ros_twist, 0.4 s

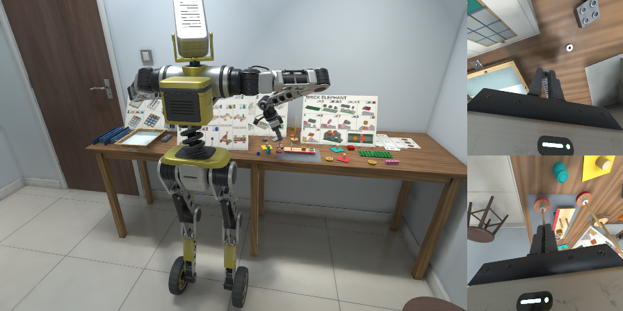R 317 -336 113, 11 -38 -92, 96 29 0, 4. L 524 389 67, 0 0 -100, -48 -88 0, 13. Base. Camera -993 -405 643, 87 22 -44, 23 -97 -3

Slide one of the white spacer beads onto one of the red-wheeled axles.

right_twist: {linear: {x: -0.006, y: 0.000, z: -0.040}, angular: {x: 0.00, y: 0.00, z: 0.00}}
right_gripper: {position: 0.000}
left_twist: {linear: {x: 0.000, y: 0.000, z: 0.000}, angular: {x: 0.00, y: 0.00, z: 0.00}}
left_gripper: {position: 0.000}
cmd_vel: {linear: {x: 0.000, y: 0.000}, angular: {z: 0.000}}
